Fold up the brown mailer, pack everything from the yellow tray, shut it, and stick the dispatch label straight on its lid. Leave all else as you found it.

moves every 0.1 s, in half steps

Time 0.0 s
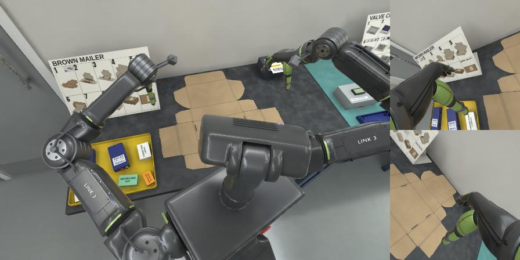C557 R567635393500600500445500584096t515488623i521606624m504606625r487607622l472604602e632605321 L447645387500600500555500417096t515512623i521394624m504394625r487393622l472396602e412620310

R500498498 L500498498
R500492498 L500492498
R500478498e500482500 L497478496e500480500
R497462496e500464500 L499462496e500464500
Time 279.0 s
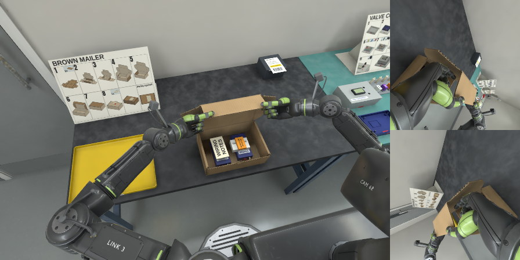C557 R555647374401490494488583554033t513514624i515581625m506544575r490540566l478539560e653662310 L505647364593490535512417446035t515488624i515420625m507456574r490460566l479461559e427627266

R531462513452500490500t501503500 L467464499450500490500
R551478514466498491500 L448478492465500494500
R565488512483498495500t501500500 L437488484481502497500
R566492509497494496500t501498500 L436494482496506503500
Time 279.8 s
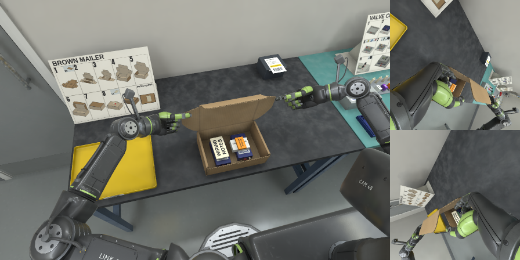C557 R575645378403509478492576565033t515514624i515581625m506544575r490540566l478539560e660653312 L485644359597509520520424438034t515487624i515420625m507456574r490460566l479461559e424623259

R527504492581464485500 L479504483569536547500
R529504491583464484500 L479504481569536547500
R529504491583464484500 L478504479569536547500
R529504489583466484500 L480504479567536548500
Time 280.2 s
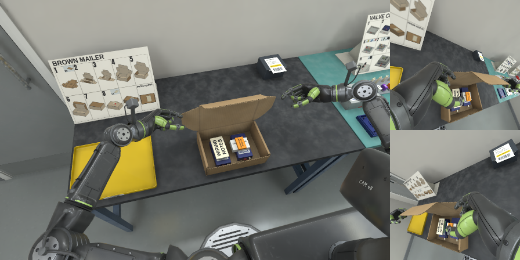C557 R582647376413538467477528593033t515514624i515581625m506544575r490540566l478539560e662654308 L480647354593537506518472406034t515487624i515420625m507456574r490460566l479461559e423626254

R526504488581466485500 L480504479569536547500e498508478
R525504490581464487500 L480502479568536546500e498506478
R519502493582460491500 L486500486570538543500
R506498501579456497500 L492496501571544535500
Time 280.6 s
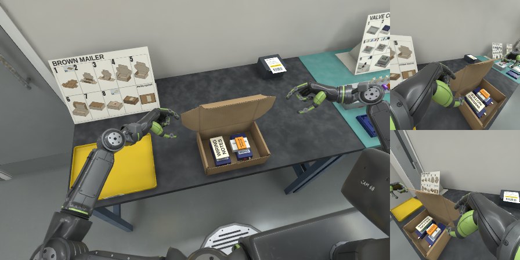C557 R587649375426562476452476584033t515514624i515581625m506544575r490540566l478539560e662658304 L476648351577563509492524403034t515487624i515420625m507456574r490460566l479461559e423628249

R494490511575450502500 L498492512569550527500
R487486518574446506500 L501488520569554523500
R487486518572444508500 L502488524569554523500
R486486516572444508500 L504486522569554523500
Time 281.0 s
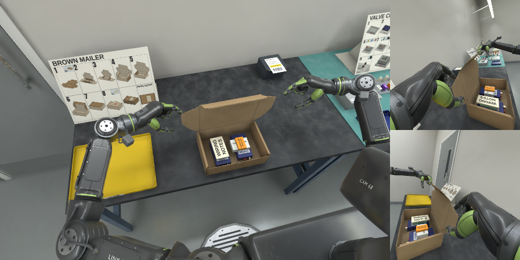C557 R585647380431570484430439537033t515514624i515581625m506544575r490540566l478539560e650662314 L475647357570570514452561437034t515487624i515420625m507456574r490460566l479461559e428638260

R488484516572446506500 L503486520569554523500e536516583
R488484514572446506500 L503486518569554523500e539502589
R488484514572446508500 L503486520569554523500e544492592
R488486516572446508500 L503486520569556523500e548478593
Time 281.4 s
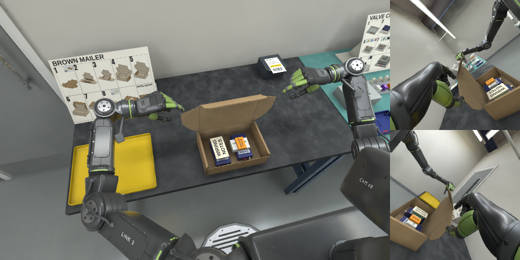C557 R582644384431572495431433473033t515514624i515581625m506544575r490540566l478539560e638655327 L476644362565572525426568496034t515487624i515420625m507456574r490460566l479461559e436640278

R492486513564452506500e466434552 L503488518560548520500
R497490507537472504500e488452528 L503492508535528513500
hold
L501496494
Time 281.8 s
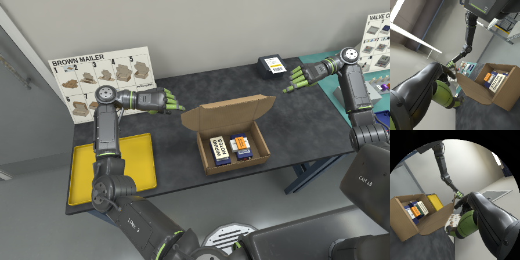C557 R582643386430571499440441447033t515514624i515581625m506544575r490540566l478539560e634646334 L476643364564571529423559524034t515487624i515420625m507456574r490460566l479461559e441636288

hold
hold
hold
L500500500
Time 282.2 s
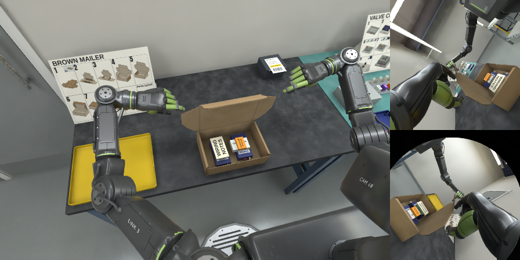C557 R582643386430571500440441447033t515514624i515581625m506544575r490540566l478539560e634646334 L476643364564571529423559523034t515487624i515420625m507456574r490460566l479461559e441636288

hold
hold
R460516505493498497500 L531518517494498499500
R423534513487498496500 L558540535488498498500
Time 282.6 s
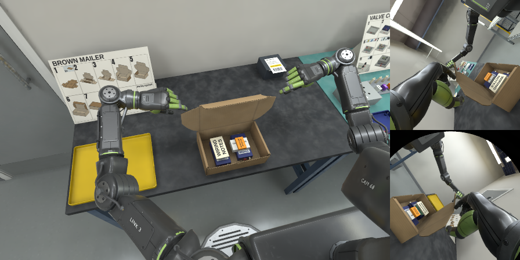C557 R576646387431572496440439448033t515514624i515581625m506544575r490540566l478539560e632646334 L480646366564572527423561521034t515487624i515420625m507456574r490460566l479461559e442637289

R418540509 L564548532489500498500
R441538500 L552540520496496499500
R460532488500510498500 L541528505500486502500
R471522483502522498500 L530516497501474504500
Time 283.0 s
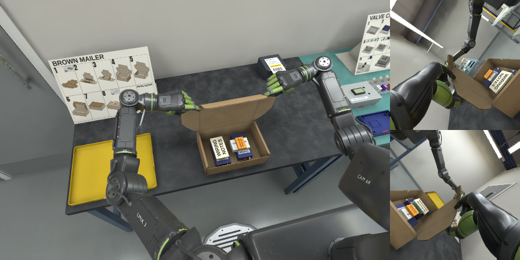C557 R564654388432573497436439453033t515514624i515581625m506544575r490540566l478539560e624650335 L490654371562573528422561513034t515487624i515420625m507456574r490460566l479461559e447642292

R485510482502540498500 L518506489501460504500e456526432
R493502483501554496500 L512500484501448504500
R499498482501558496500t500500501 L511496482501442504500
R499498482501560496500 L513496482501442504500
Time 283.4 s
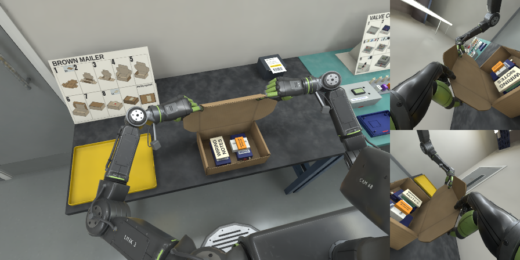C557 R563655385438575523421442479034t514513624i515580625m506544575r490540566l478539560e635663322 L492655369545575548421558483035t514488624i515420625m507456574r490460566l479461559e437646275

R495498483501556496500 L515496483501446504500
R493498483502552498500t502500500 L516496485501448504500t502498501
R491498485502544498500t502500500 L514496488500456502500e468448469
R492498487502534498500 L514496490500468500500
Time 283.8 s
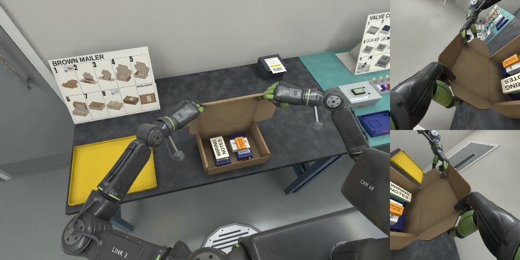C557 R562654382451576543418443507034t514513625i516580625m506544575r490540566l478539560e643669312 L494655367524576560430556457034t514487625i515420625m507456574r490460566l479461559e429639264

R492500489500528498500t503501500i499500500 L515496491500474500500t503499500
R492500491500526498500 L515496491500476502500
R492498491502526498500i499501500 L511496492500476502500e512536498
R495498493500518498500e497506494 L506496497500482502500
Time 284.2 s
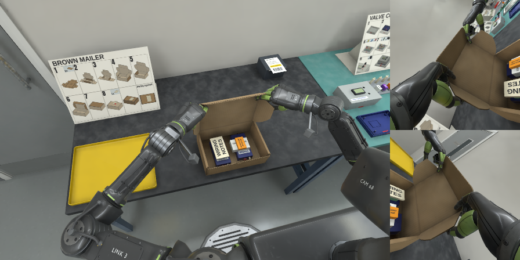C557 R560654380461576552420444521033t515513624i515579625m506543574r490540566l478539560e643671308 L497655366514576563437556446034t515487625i515420625m507456574r490460566l479461559e429640263

Ri499502500 L500496498
R500498498
L500496498500498500500
hold
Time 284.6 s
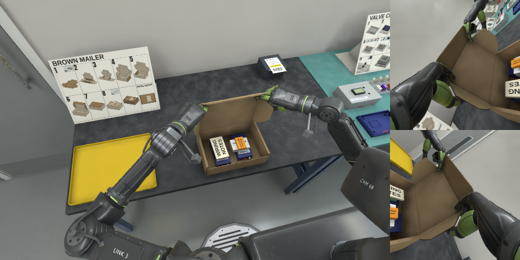C557 R560654380461576552420444522033t515513624i515579625m506543574r490540566l478539560e644671308 L497654366512576563438556445034t516487625i515420625m507456574r490460566l479461559e430642263

L500498498
R500498498502500500500t501500500i500498501 L502498498t501499500i500504500
R498502488502490502500i500495500 L507502491502512500500t499500500i500505500
R498506478502476502500t500500499i500495500 L513508480502526500500i500505500
R498508474502468502500t500501500i500494500 L512508476504530501500i500505500
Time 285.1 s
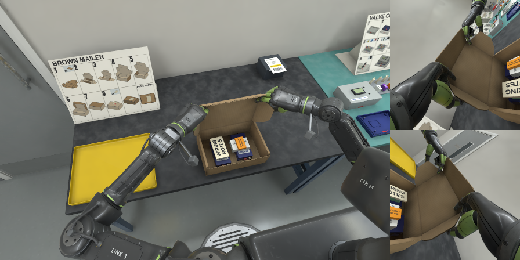C557 R560655378457576549419444515032t514513624i515575625m506543574r490540566l478539560e646670308 L498655364518576563433556451033t513488625i515425625m507456574r490460566l479461559e428638262

R496508474504470501500t500501500i500495500 L513508480504528499500i500505500e496486499
R496508476504472501500i500494500 L513508482504528499500i500505500e503518495
R497508480502478502500t502501501i500494500 L512506484502524500500t503499500i500505500e508526501
Ri500494500 L507502491t503499500i500505500e504514501
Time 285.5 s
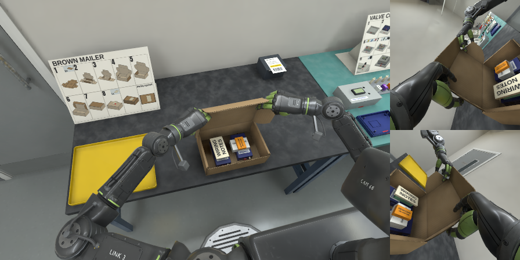C557 R559657374447574542418443497030t512511624i515569626m506543574r490540566l478539560e648669307 L500657361529574561425557466031t512489624i515431625m507456574r490460566l479461559e428638261

R497500494498496500500t503502500i500494500 L505500495i500505500e502506502
Rt503502500i500494500 Li500505500e502504502
R499500496500500500500i500494500 Li500505500
R499500496t503502500i501494500 Li501505500
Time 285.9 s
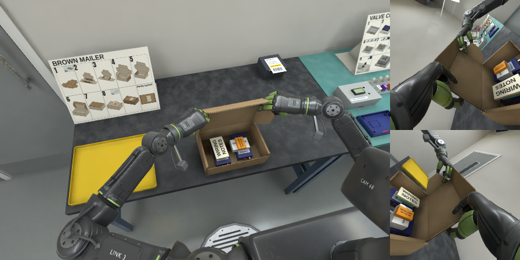C557 R559657373446574541418443496027t512510624i515561626m506544574r490540566l478539560e648669307 L501657361530574560425557467029t512490624i515437626m507456574r490460566l479461559e428638261

Ri501493500 Li501506500
Ri501493500 Li500505500
Ri501493499 Li500506500
Rt503508500i501494498m500500499l501500499 Li500506500
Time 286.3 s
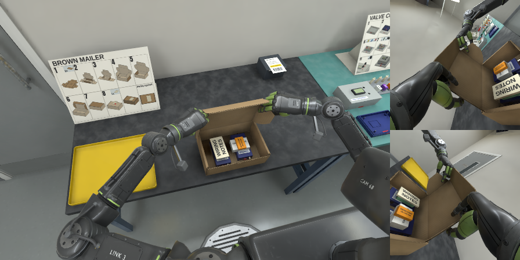C557 R559657373446574541418443496023t512510624i516553626m506544575r490540566l478539560e648669307 L501657361530574560425557467025t512490624i516443626m507456574r490460566l479461559e428638261

Rt504516499i502490495m500500497r500500498l501500497 Li501506499
Rt504523497i503485492r500500497 Lt503493500i501504498
Rt503521497m500500497r500500497l501500497 Lt503486499i502508496m500500498r500500498l500499498
Rt503519496i502491497m500500497r500500497l501500497 Lt503479498i502512494m500500497r500500497l501500497
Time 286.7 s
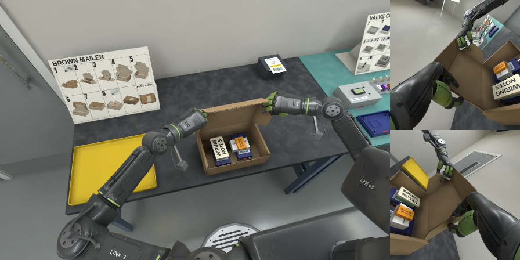C557 R559657373447574541418443496004t514522624i519540619m506544572r490540564l479539557e648669307 L501657361530574560425557467020t513488624i517450624m507456574r490460566l479461559e428638261

Ri501493498m500500497r500500497 Lt503479497i502513494m500500497r500500497l501500497
Rt504515497i502491497m500500497r500500497l500500498 Lt503480496i502509496m500500497r500500497l501500498
Rt505515497i502489495m500500497r500500497l500500498 Li501509497m500500497r500500497l500500498
Rt505519496i502488494m500500497l500500498 Lt503485497m500500497r500500497l500500498
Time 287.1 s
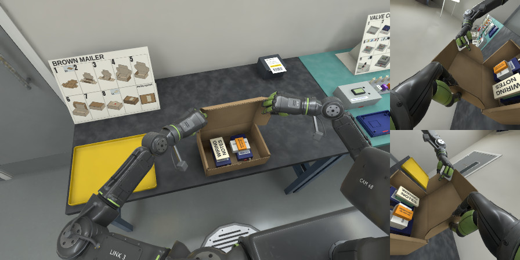C557 R559657373447574541418443496001t512525623i519539621m506544568r491540560l479539554e648669307 L500658360530574560425557467003t514475623i519460620m507456570r490460562l479461556e428638261

Rt506521495m500500497r500501498l500501498 Lt503484496i502511495m500500497r500500497l500500498
Rm500500497 Lt504481496i502511494m500500497r500500497l500499498
Rm500501498r499501499 Lt504478495m500500497l500499498
Rt507520495m500501498r499501499l500501499 Lm500500497r500499498
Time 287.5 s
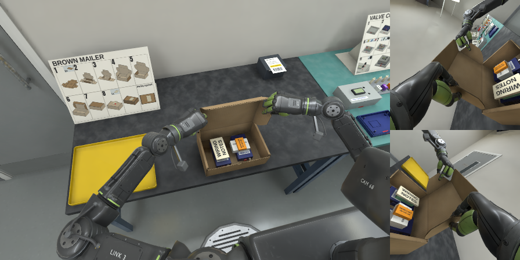C557 R559657373447574541418443496000t511526624i519538621m506544564r490541558l479540552e648669307 L501657360530574560425557467001t513475624i519461621m507456565r491460558l479460553e428638261

Ll500499499
Li502512493m500499498r499499499l500499499
Rr500501499l500501499 Lr499499499l500499499
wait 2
R485494484505502503500 L520492497508504501500t505480494r500498499
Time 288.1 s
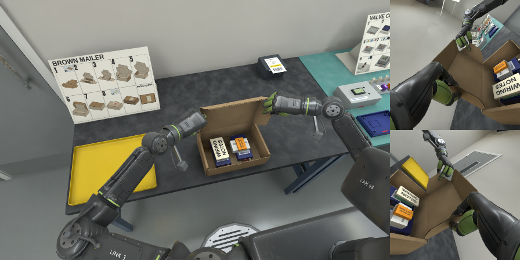C557 R559657373447574541418443496000t511527624i519538621m506545562r490542556l478542551e648669307 L500657360530574560425557467001t513474624i519461621m507455563r490459556l478459551e428638261

R473492472511502504500t508519495i502488493r500501500 L533492492516506501500
R480498463519500505500 L531498479523506502500
R493506457523498506500 L520506464525506504500
R500514453526494508500t509522494i502488493 L517514457527508504500
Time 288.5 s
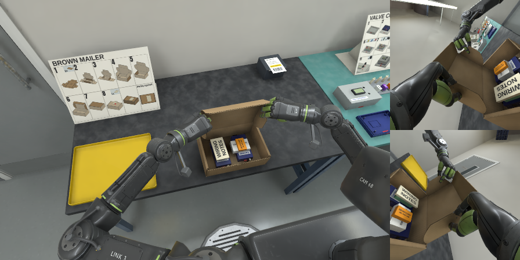C557 R557657368446567550419442490003t511524624i519539621m506545562r490543556l478542550e649672302 L504658357529567569422558477003t513476624i519461621m507455563r490457556l478458551e428641258

R502520453526490508500 L518520459527510502500
R503526457526488508500 L516524461527512502500t506477494
R503528459526488508500 L517526465527512504500
R502530461524488508500 L515528467525512504500
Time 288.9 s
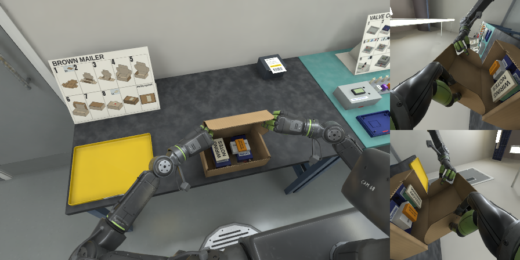C557 R558662360441555559422443474003t511524624i519539621m506545562r490543556l478542550e653676290 L506663350531554578418557493004t512476624i519461621m507455563r490457556l478458551e431652248

R502534463523488506500t511522495 L513530467525512504500
R502538465525488504500 L511534470525512504500
R503540467525486504500 L510536472525514506500t509477494
R501544471523486504500 L508538476523514506500e543554469
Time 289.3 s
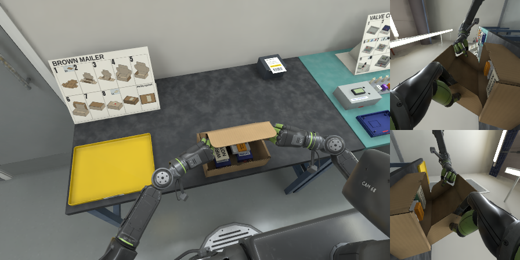C557 R560668354436541565425448459003t509524624i519539621m506545562r490543556l478542550e651680278 L507669343533541585415552508004t510476624i519461621m507455563r490457556l478458551e439665238

R502546473523486504500t514522495 L509540478523512506500e544548472
R500548476523486504500 L509540482523512506500t511477494e545544476
R499544480521486503500t517522495 L510538484521512505500e542538483
R496532487512490502500 L509524490512510502500t513477494e527524493
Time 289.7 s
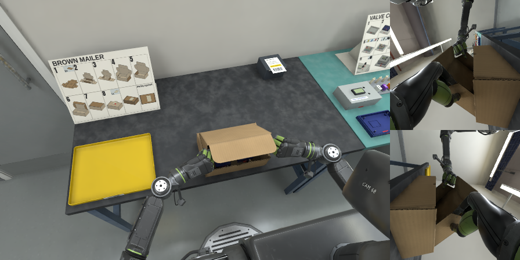C557 R561676350431528567429456445003t507525623i519540621m506545562r490543556l478542550e646684269 L507677340535528589413544520004t509476623i519461621m507455563r490457556l478458551e447673232

L508510497
Lt515477494
hold
Rt514517497i502490495 Lt512482497i502509495
R493506497t505506500i501497499 Lt504494500i500503499
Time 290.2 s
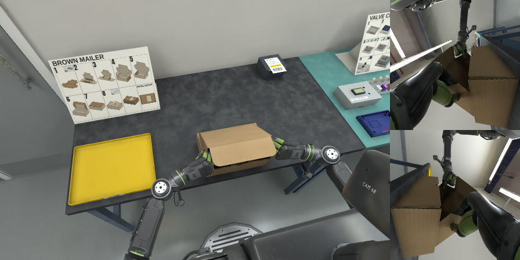C557 R561677349431526568429457444004t507524623i519541622m506545562r490543556l478542550e645685268 L507678339536526590413543522004t508476624i519461621m507455563r490457556l478458551e449674231

R493504497t500499500i500501500 L508498501t500501500i500499500
R496502499t501497500i500501501 L506496501t500503500i500498501
R496500501t503496500i499503501 L502496502t501504499i500496501
Rt507488500i497526501m500499505r500500503l500498504 L500496502t505512500i498468503m500501505r500502504l500501504
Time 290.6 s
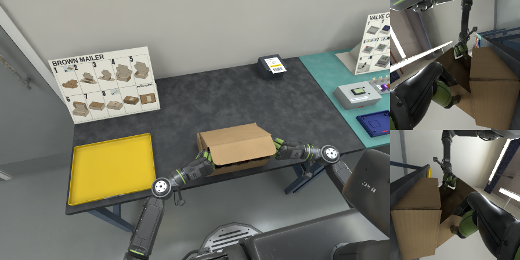C557 R561677349430527566430457443011t506518623i519544623m506545563r490543556l478542551e645685269 L508677339537527589413544523012t507482623i518456623m507455563r490457556l478459551e449674232

R502498498t510479500i496536502m500499506r500499504l500499503 L500496498t508520500i498468503m500502507r500501504l500501503
R514494488t511480500i497531501m500500507r500498507l501498505 L495494483t509519500i498470501m500502507r500502507l501502506
R526490475t505493500i498516501m500500506l500499502 L489492467t504506500i498486500m500500506l500500503
R533490468t500507501m500500505r500501503l500500502 L485490460t500493501m500500504r500500503l500500503
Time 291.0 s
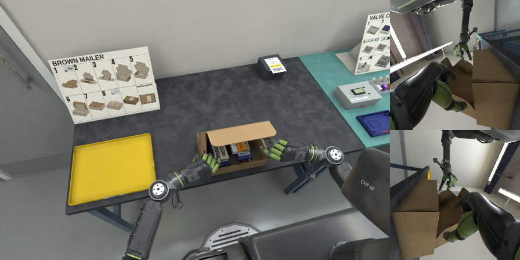C557 R564676346429527565430456443046t516500624i515579625m506544572r490541563l478540555e647684266 L506677335538527588413544524046t516499624i515421625m507457572r490460563l478460557e448673229

R536488472496502499500t499513501r500500502l500500502 L481488461498500500500t499488501m500499503r500500502l500500502
R541482489479508495500t499511500i500501500m500500502r500500502 L473478474483498497500t500489500r500500502
R544476511462514492500t500506500 L464468492464494492500t500494500e443434497
R550472530447518488500r500499501l500500502 L457460507449492486500t500497500r500500501l501500501e424408519
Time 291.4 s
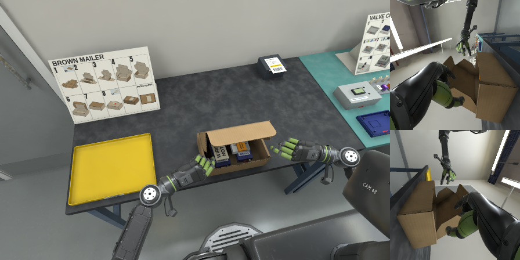C557 R573673345435543563425450457035t515513624i515580625m506544574r490541565l478540557e656678263 L500672330537541583415551513035t515488624i515420625m507456574r490459565l478460559e441664224

R553468540437522488500 L450454516439490484500
R554466544433526487500 L449450521435490484500
R554464544433526487500l501500501e578388570 L449448521433488485500
R546468547433526489500e563384575 L453448520435486484500l500501500
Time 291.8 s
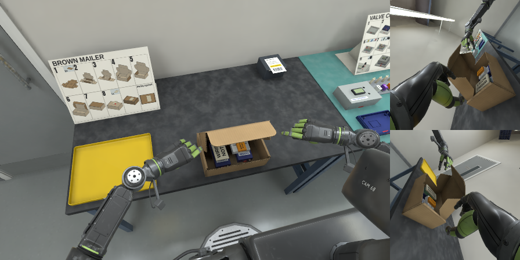C557 R584667353451575544415447497034t515513624i515580625m506544574r490540566l479540559e673658276 L489662334538571559422559479034t515487625i515420625m507456574r490459566l479460559e426641231

R537472551436528490500e539396577 L462444518439484484500
R517480554440530490500e506444576 L491434520451480488500
R502488559444532491500e476500575 L518424521463474494500
R492492560448534492500e454524580 L538424520469472495500
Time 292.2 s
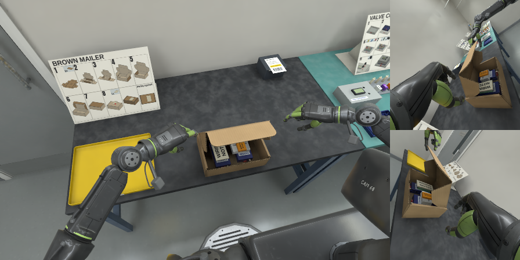C557 R588665365464592516416460537034t515513624i515580625m506544574r490540566l479540560e675646293 L488649337537585538432552448034t515487625i515420625m507456574r490459566l479461559e423630239

R488492563446536491500e449518585 L550426518471472495500
R488490565443536489500e442508591 L564440518475472494500
R489492567443538489500 L580462519479470493500
R484494565444538491500 L594478519481470493500
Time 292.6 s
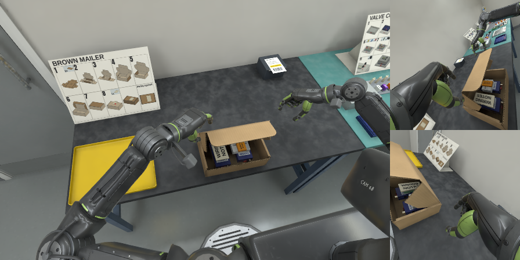C557 R586664378471594485429490570034t515513624i515580625m506544574r490540566l479540560e663648312 L504639341534590529447543427034t515487625i515420625m507456574r490459566l479461559e424630255

R478496562446536493500 L600484518483468493500
R458504554455534495500 L602486518484468490500
R430512540464530502500 L602488518486470490500
R410518531471528507500 L600494516489476494500
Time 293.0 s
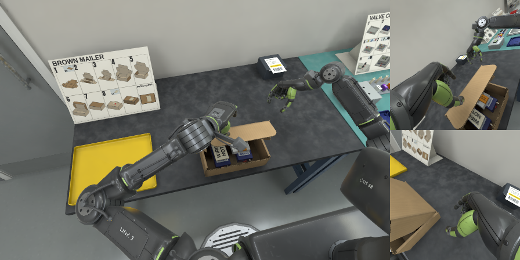C557 R575666389464585462448516584034t515513624i515580625m506544574r490540566l479540560e646647327 L526637346534591525466536413034t515487625i515420625m507456574r490459566l479461559e435634280

R401520526475526508500 L600502516493486497500
R401522526477526508500 L577506512498494498500
R401522526475528508500 L537504504500498498500
R420516519481522507500
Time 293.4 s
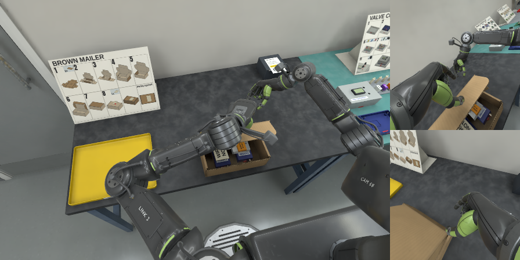C557 R554671395451574454463530588034t515513624i515580625m506544574r490540566l479540560e629649334 L539639348533591524471534411034t515487625i515420625m507456574r490459566l479461559e448636295

R459506507492510503500
R492498499
hold
hold
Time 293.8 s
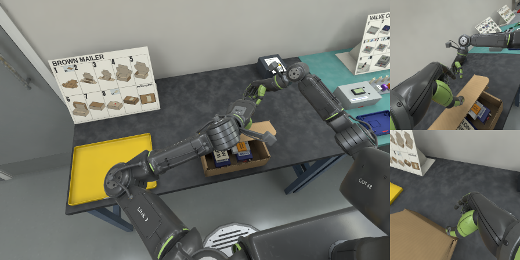C557 R551671396449573454465531588034t515513624i515580625m506544574r490540566l479540560e625649335 L538638348534591524471535411034t515487625i515420625m507456574r490459566l479461559e448636295

hold
R478528489 L502506500
R456558481500502500500 L504514499500502500500
R447572474 L504518499
